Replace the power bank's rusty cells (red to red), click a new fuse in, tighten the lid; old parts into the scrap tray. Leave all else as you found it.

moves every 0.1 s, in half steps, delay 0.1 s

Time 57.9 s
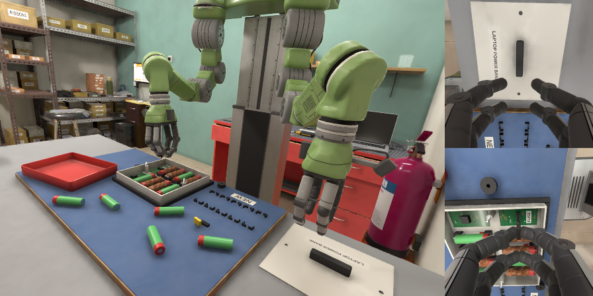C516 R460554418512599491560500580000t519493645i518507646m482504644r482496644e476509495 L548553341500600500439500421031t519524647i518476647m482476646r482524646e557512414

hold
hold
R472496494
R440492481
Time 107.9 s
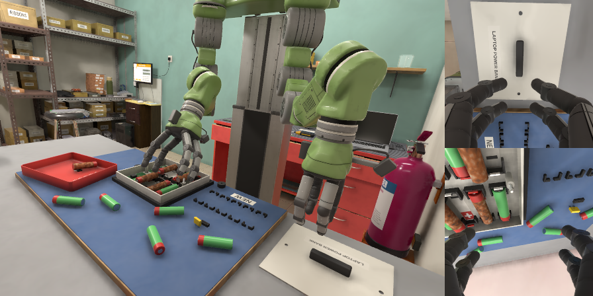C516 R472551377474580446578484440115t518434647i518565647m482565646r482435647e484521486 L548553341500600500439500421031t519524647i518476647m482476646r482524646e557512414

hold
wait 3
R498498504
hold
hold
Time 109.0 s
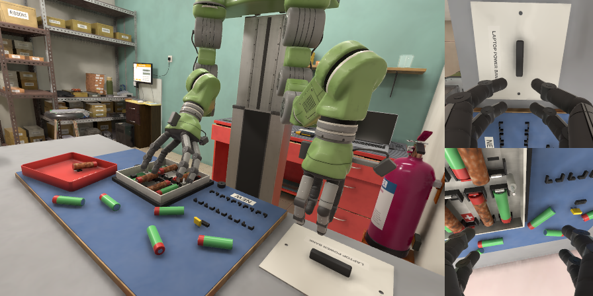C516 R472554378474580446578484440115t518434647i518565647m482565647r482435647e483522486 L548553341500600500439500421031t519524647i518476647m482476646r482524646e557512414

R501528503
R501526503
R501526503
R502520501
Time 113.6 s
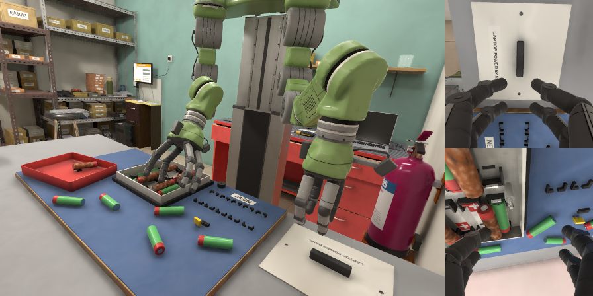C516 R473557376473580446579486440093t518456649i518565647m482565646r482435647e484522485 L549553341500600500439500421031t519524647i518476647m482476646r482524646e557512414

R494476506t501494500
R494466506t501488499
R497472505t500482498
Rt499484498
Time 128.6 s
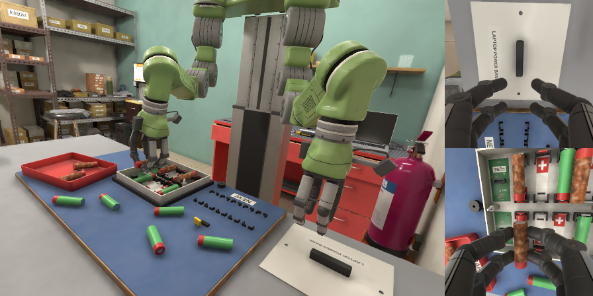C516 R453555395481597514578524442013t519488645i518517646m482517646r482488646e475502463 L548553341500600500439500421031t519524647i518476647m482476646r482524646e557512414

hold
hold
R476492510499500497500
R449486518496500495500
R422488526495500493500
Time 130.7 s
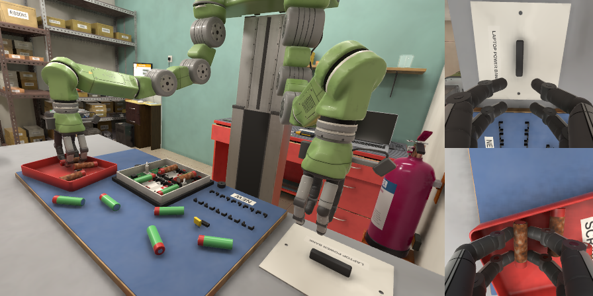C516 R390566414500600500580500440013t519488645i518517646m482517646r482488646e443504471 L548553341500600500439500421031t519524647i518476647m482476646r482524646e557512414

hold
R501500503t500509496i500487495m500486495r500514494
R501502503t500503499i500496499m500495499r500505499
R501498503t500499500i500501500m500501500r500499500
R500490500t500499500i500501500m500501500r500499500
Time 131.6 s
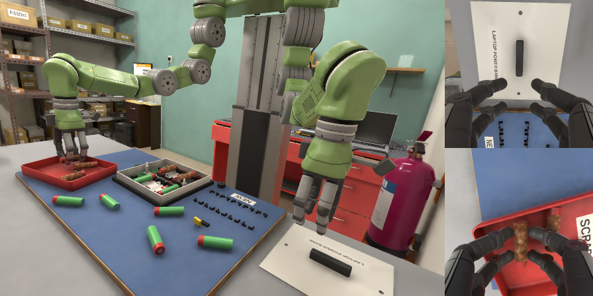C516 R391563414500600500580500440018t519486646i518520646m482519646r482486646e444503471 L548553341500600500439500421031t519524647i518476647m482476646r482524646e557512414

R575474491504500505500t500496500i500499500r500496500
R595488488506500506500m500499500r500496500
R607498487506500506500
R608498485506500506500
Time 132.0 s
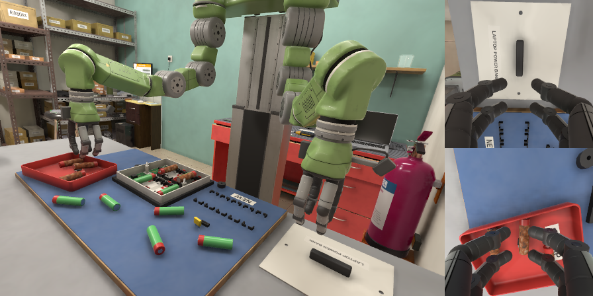C516 R405556412497600502580504440022t519481646i518520646m482520646r482482646e453505472 L548553341500600500439500421031t519524647i518476647m482476646r482524646e557512414

R607498487506500506500
R607498487504500505500t500499500
R607500487504500505500m500501500
R605500486506500506500
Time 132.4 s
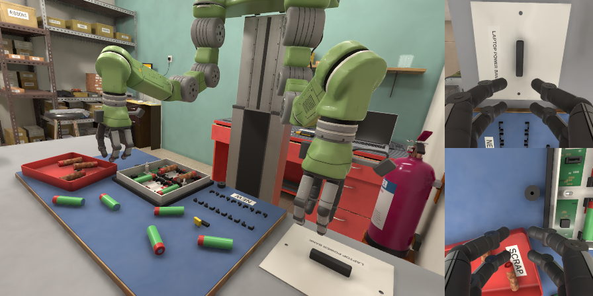C516 R428556409491599506579510440023t519481646i518519646m482519646r482481646e465508475 L548553341500600500439500421031t519524647i518476647m482476646r482524646e557512414

R607498487506500506500
R606498489504500505500
R604498488504500505500
R605498486504500505500
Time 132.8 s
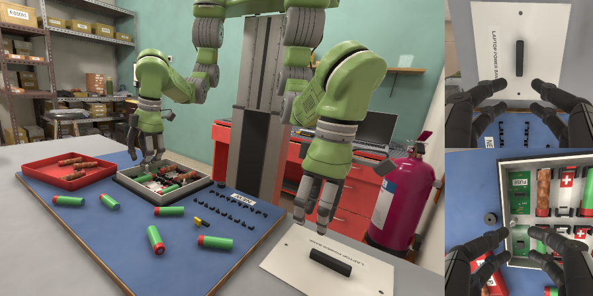C516 R451556406486599510579517441023t519480646i518519646m482520646r482481646e474509474 L548553341500600500439500421031t519524647i518476647m482476646r482524646e557512414

R602498487504500505500
R597498489504500505500
R579500493503500504500
R557502495504500502500e521490486
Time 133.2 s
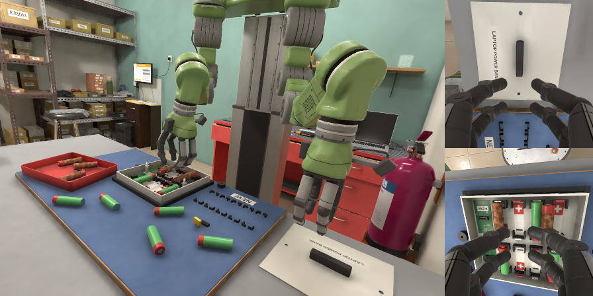C516 R471556403482598513578522441023t519480646i518519646m482520646r482481646e483507471 L548553341500600500439500421031t519524647i518476647m482476646r482524646e557512414

R530502498e512492491
Re504498497
R498500504498500499500
hold
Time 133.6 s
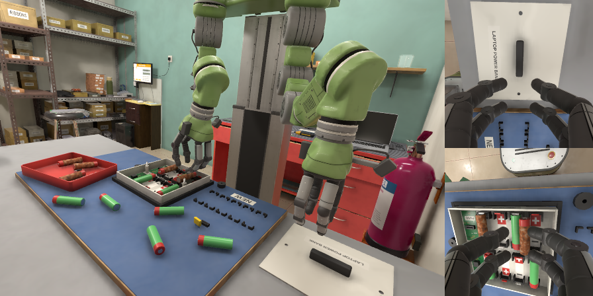C516 R481556402480597515577525442023t519480646i518519646m482520646r482481646e486506469 L548553341500600500439500421031t519524647i518476647m482476646r482524646e557512414

hold
R498508499
R499520497
R498524499
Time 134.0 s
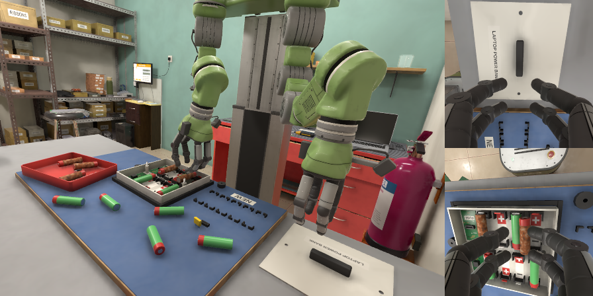C516 R481557402481597514577524442023t519480646i518519646m482520646r482481646e486507469 L548553341500600500439500421031t519524647i518476647m482476646r482524646e557512414

R499524502
R499520502
R498514504
R494506506
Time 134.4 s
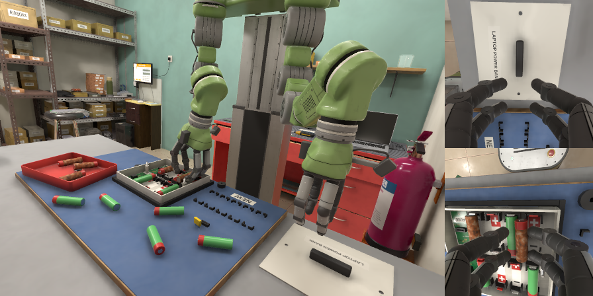C516 R481562401481597515577524442023t519480646i518519646m482520646r482481646e486509469 L548553340500600500439500421031t519524647i518476647m482476646r482524646e557512414

R493502510
R490498510
R490498510
R493498508i500499500m500499500
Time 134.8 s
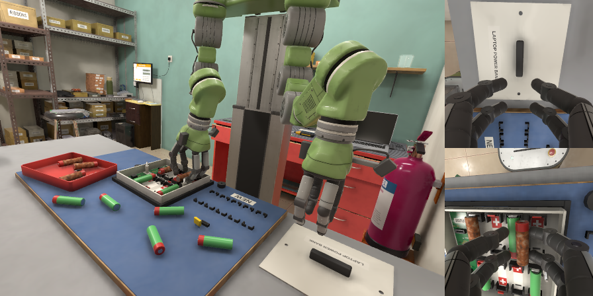C516 R479563402481597514578524442025t519480646i518521646m482521646r482481646e485510470 L549553341500600500439500421031t519524647i518476647m482476646r482524646e557512414

Rt500500501m500498500
Rm500497500
Ri500497500
Rm500496500
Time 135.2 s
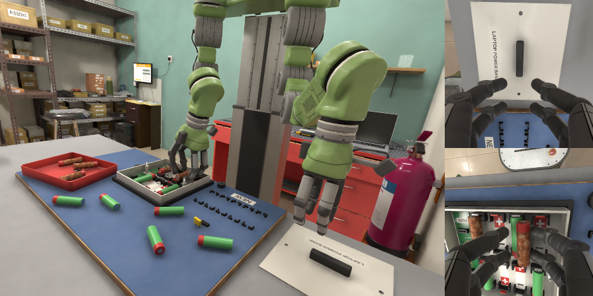C516 R479563403481597514578524442026t519480647i518522647m482522647r482481646e485510470 L549553340500600500439500421031t519524647i518476647m482476646r482524646e557512414

Rt500503500i500499500m500498500r500502501
Rt500506500r500504501
R497498505m500499499r500505500
R498498504t500506499r500506499
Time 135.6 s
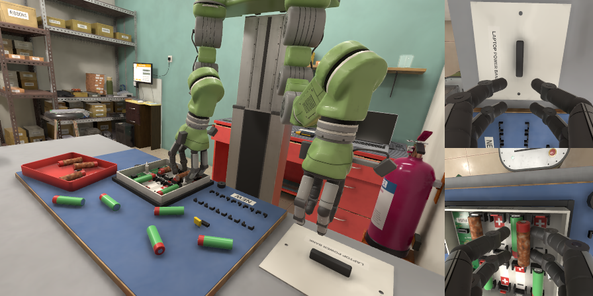C516 R479563403481597514578524442025t519481647i518522647m482522647r482481647e485510470 L549553340500600500439500421031t519524647i518476647m482476646r482524646e557512414

Rt500501500i500497499m500497499r500502499
R502498501t500504499i500492498m500491498r500507498
Rt500508497i500485495m500485495r500512495
R502496501t500512494i500480492m500479492r500518492
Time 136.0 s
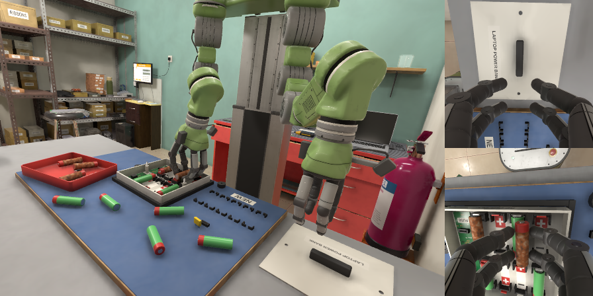C516 R479563403481597514578524442018t519487646i518521647m482521647r482486646e485510470 L548553341500600500439500421031t519524647i518476647m482476646r482524646e557512414

R502494501t500512494r500518492
R502492501m500482493r500517492
R502488501
R501482503
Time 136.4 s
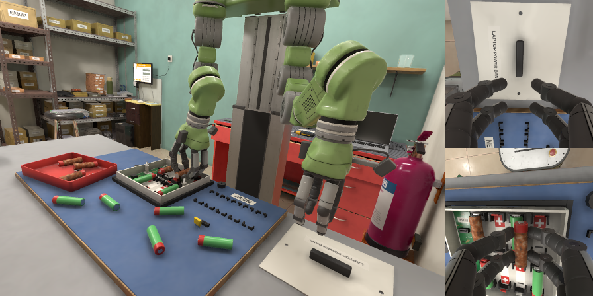C516 R479562402481597514577524442013t519489645i518518646m482517646r482488645e485510470 L548553341500600500439500421031t519524647i518476647m482476646r482524646e557512414

R501478503
R499470502
R499464502
R498474504
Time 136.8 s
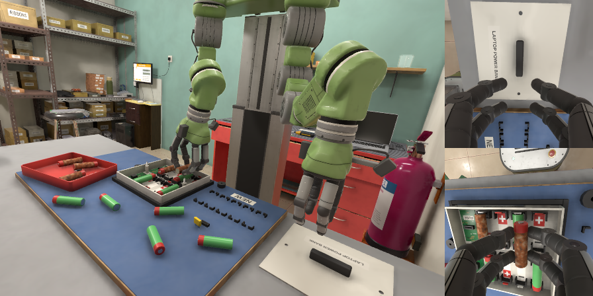C516 R479558402481597514578524442013t519489645i518518646m482517646r482488645e485507470 L548553341500600500439500421031t519524647i518476647m482476646r482524646e557512414

hold
hold
hold
R472492501498500499500
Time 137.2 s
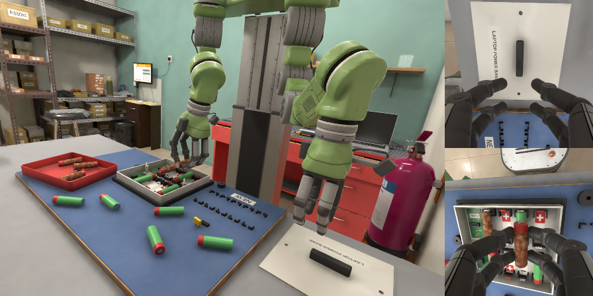C516 R479554402481597514578524442013t519489645i518518646m482517646r482488645e485505470 L548553341500600500439500421031t519524647i518476647m482476646r482524646e557512414

R443486501496500498500
R415490502493500496500
R397496501490498497500
R388498501490498497500
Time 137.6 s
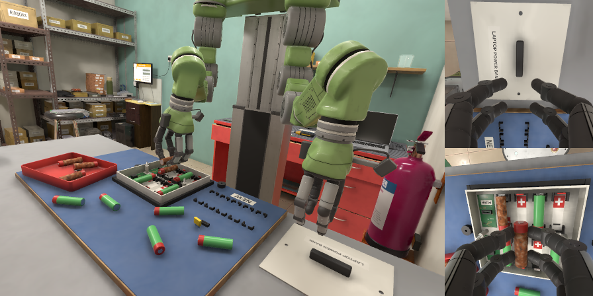C516 R469553402482598512578521441013t519489645i518518646m482517646r482488645e481506471 L549553340500600500439500421031t519524647i518476647m482476646r482524646e557512414

R389498499492500498500
R392496498492500498500
R391496500490498497500
R390496502490498497500
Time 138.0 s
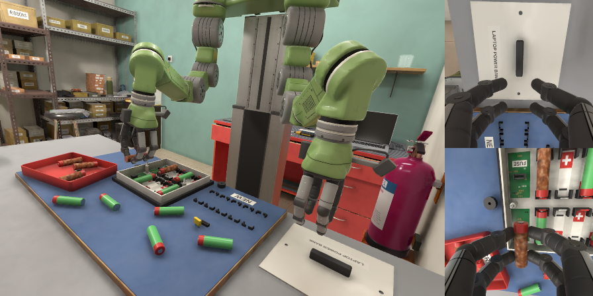C516 R442553401485599505579515441013t519489645i518518646m482517646r482488645e472508471 L548553341500600500439500421031t519524647i518476647m482476646r482524646e557512414

R389496499490500497500
R389498499490500497500
R391498500490500497500
R391498500490500497500
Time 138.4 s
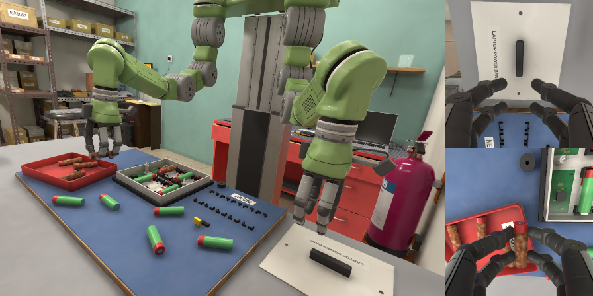C516 R418553400489599498580508440013t519489645i518518646m482517646r482488645e461507469 L548553341500600500439500421031t519524647i518476647m482476646r482524646e557512414

R391496500491500500500
R393498501491500500500
R400504500490500497500
R423526499492500498500
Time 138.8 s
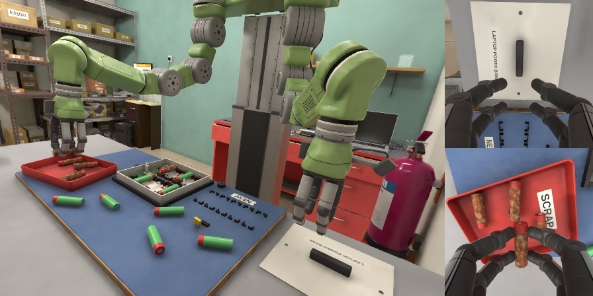C516 R395553399491599492580502440013t519489645i518518646m482517646r482488645e448503466 L548553341500600500439500421031t519524647i518476647m482476646r482524646e557512414

R452546501
R480554503497500501500
R497548501
R504528500
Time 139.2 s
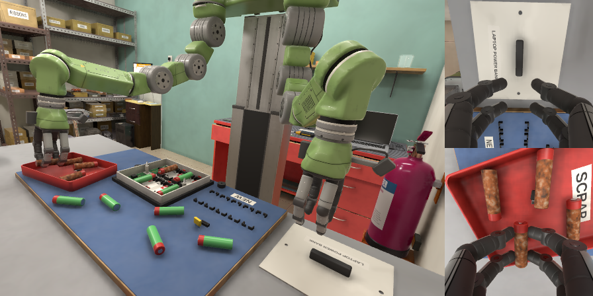C516 R385561399492599490580500440013t519489645i518518646m482517646r482488645e441501464 L548553341500600500439500421031t519524647i518476647m482476646r482524646e557512414

R504508500
hold
hold
R501502503t500508497i500487496m500486495r500513495
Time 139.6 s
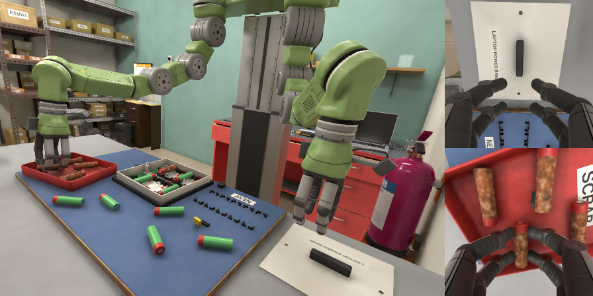C516 R385565399492599489580500440013t519489645i518518646m482517646r482488645e441502465 L548553341500600500439500421031t519524647i518476647m482476646r482524646e557512414

Rt500503499i500495499m500495499r500504499
R501496503t500499500i500501500m500501500r500499500
R501488503t500499500i500501500m500501500r500499500
R501478503
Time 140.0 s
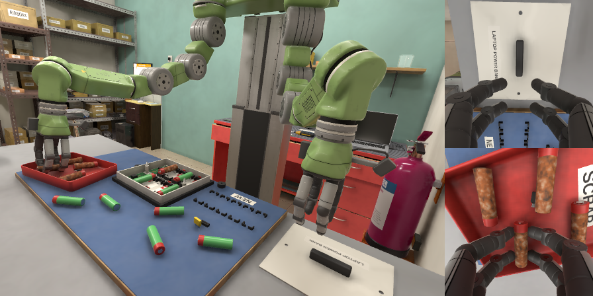C516 R385565399492599489580500440016t519487646i518519646m482519646r482487646e441502465 L548553341500600500439500421031t519524647i518476647m482476646r482524646e557512414

R505468503
R524460506496500503500
R547462510493500505500
R576476516492500507500t500500499i500499499m500499499
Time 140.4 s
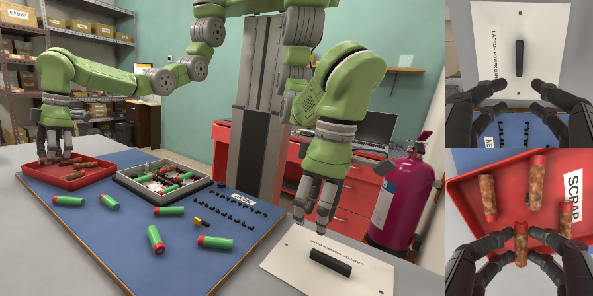C516 R388558400490599487580500440017t519487646i518520646m482519646r482486646e443503466 L548553341500600500439500421031t519524647i518476647m482476646r482524646e557512414

R597488518489500508500r500501499
R605496520488500509500
R605498520486500509500
R605500520486500509500t500501500
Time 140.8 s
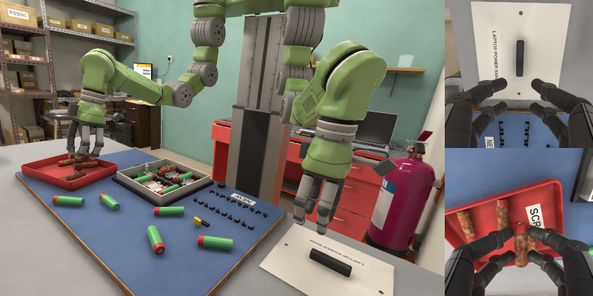C516 R408555403483596479580500440017t519486645i518519646m482519646r482487645e458514477 L549553341500600500439500421031t519524647i518476647m482476646r482524646e557512414

R608500519486500509500
R608498519488498509500
R605498520488498509500
R605500520486500509500
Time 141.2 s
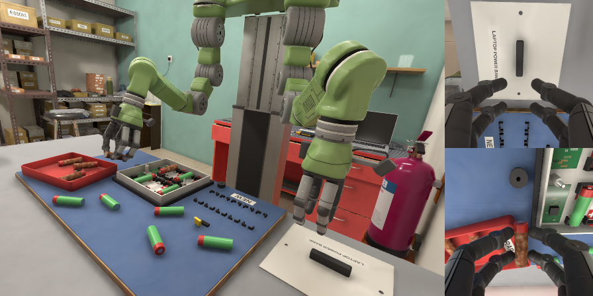C516 R428555406477593470580500440017t519487645i518519646m482519646r482487645e473522491 L548553341500600500439500421031t519524647i518476647m482476646r482524646e557512414

R605500520486500509500t500501500
R600498520486500509500
R594500519486500509500
R576504516490500506500t500498500m500499500r500498500
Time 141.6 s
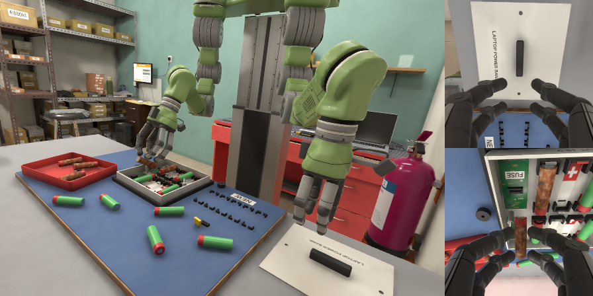C516 R453555410470587460580500440016t519488645i518519645m482519646r482487645e481526506 L548553341500600500439500421031t519524647i518476647m482476646r482524646e557512414

R553506511494498503500t500496501i500499501m500499501r500497501
R528504506t500496501i500498501m500498501r500496501
Rt500497501m500499501r500497501
R501500503500500500500
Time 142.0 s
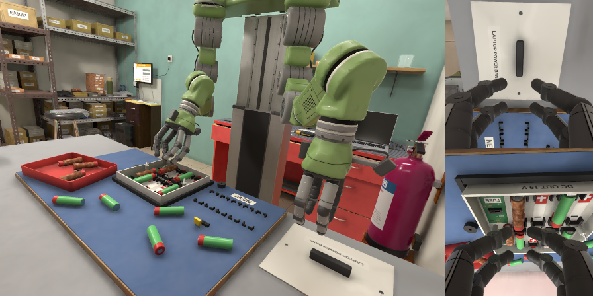C516 R463556412467584457580500440018t519484646i518518646m482518646r482484646e482527512 L548553341500600500439500421031t519524647i518476647m482476646r482524646e557512414

hold
hold
R499518502e500518500
R499536502
R499532502
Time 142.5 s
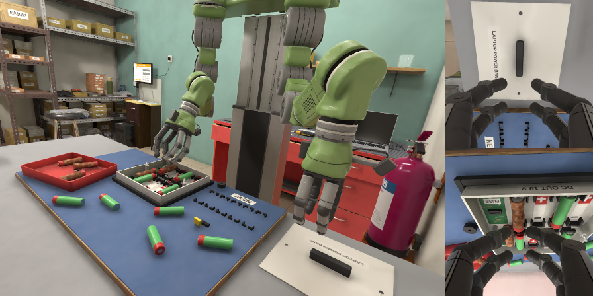C516 R463557412467584457580500440018t519483647i518517646m482518647r482483646e482528513 L549553341500600500439500421031t519524647i518476647m482476646r482524646e557512414

R499520502
R501514503
R501508503
hold
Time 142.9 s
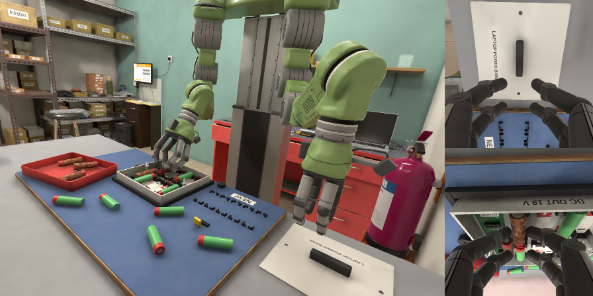C516 R462563412467584457580500440018t519483647i518517646m482518647r482483646e482530514 L548553341500600500439500421031t519524647i518476647m482476646r482524646e557513414

R499500502
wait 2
Rt500503500i500498500m500497500r500502500
Rt500505500i500496500m500495500r500504500
Rt500505500i500496500m500495500
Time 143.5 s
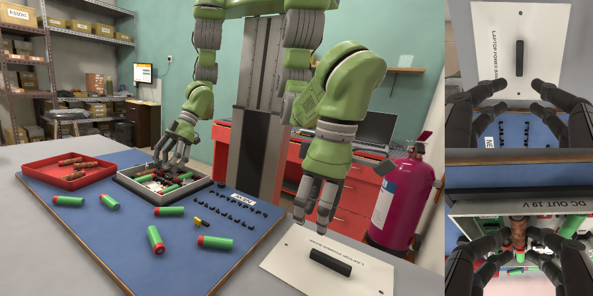C516 R462563412467584457580500440017t519484647i518517646m482516647r482484646e482530514 L548553341500600500439500421031t519524647i518476647m482476646r482524646e557513414

Rt500500499i500501500m500495500r500504501
Rt500499499m500495500r500504500
Rm500495500r500504500
Rm500495500r500505500
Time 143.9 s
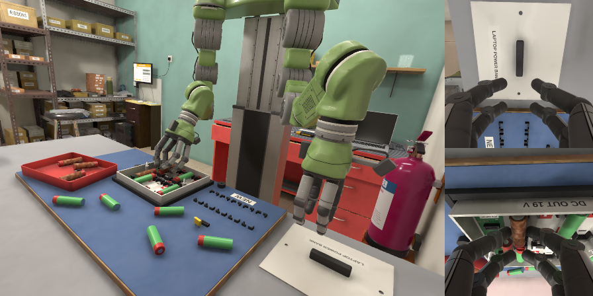C516 R462563412467584457580500440017t519484647i518517647m482511647r482488647e482530514 L548553341500600500439500421031t519524647i518476647m482476646r482524646e557513414

Rm500495500r500505500
Rm500496500r500505500
Rt500508497i500488496m500489495r500511495
Rt500526487i500464480m500465476r500534477
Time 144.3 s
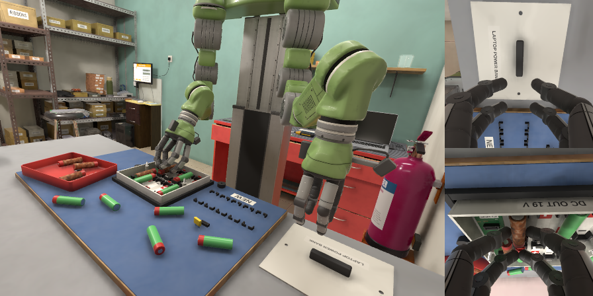C516 R462563412467584457580500440018t519483647i518517647m482507647r482492647e482530514 L548553341500600500439500421031t519524647i518476647m482476646r482524646e557513414

Rt500539474i500449459m500451453r500548454
Rt500542469i500447451m500449445r500550446
Rr500550447
Rr500550448
Rt500540470
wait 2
R498496504
R496496507
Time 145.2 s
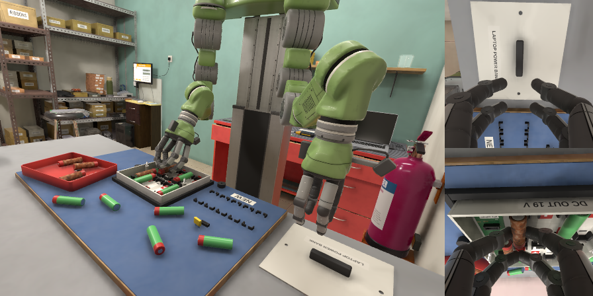C516 R462564412467584457580500440010t519487645i518514645m482504645r482495645e482530514 L548553341500600500439500421031t519524647i518476647m482476646r482524646e557513414

R493494510
R490492510
R487492511
R486492513
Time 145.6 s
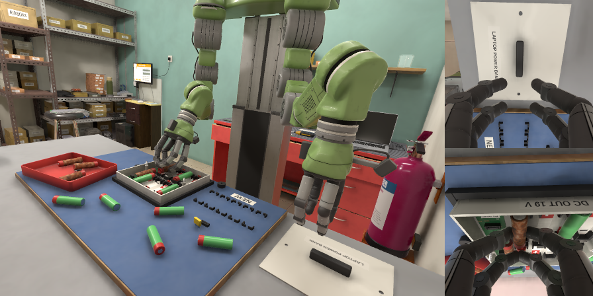C516 R461563412467584456580500440010t519488645i518514645m482504645r482495645e482530515 L549553340500600500439500421031t519524647i518476647m482476646r482524646e557513414

R489492512
R493490508
R498486504
R502478501
